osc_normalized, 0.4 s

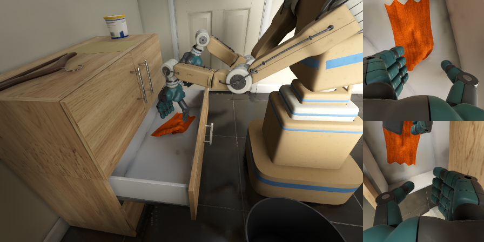R 678 -150 544, 45 0 -90, 88 -18 44, 48, tips 0 -39 180, 43 35 184, 14 35 184, -14 35 184, -43 35 184. L 695 63 435, 1 -1 -100, -90 43 -1, 96, tips 0 63 181, 43 -60 184, 14 -60 184, -14 -60 184, -43 -60 184. Camera 469 862 993, 19 -78 -59, -98 -18 -8

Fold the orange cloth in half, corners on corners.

[-0.002, -0.007, 0.035, -0.011, -0.014, 0.000, 0.39, 0.000, 0.000, 0.000, 0.000, 0.000, 0.000, 0.000, 0.000, 0.000, 0.000, 0.000, 0.000, 0.000, 0.000, 0.000, 0.006, -0.033, 0.003, 0.018, 0.010, -0.157, -0.25, 0.000, 0.000, 0.000, 0.000, 0.000, 0.000, 0.000, 0.000, 0.000, 0.000, 0.000, 0.000, 0.000, 0.000, 0.000]
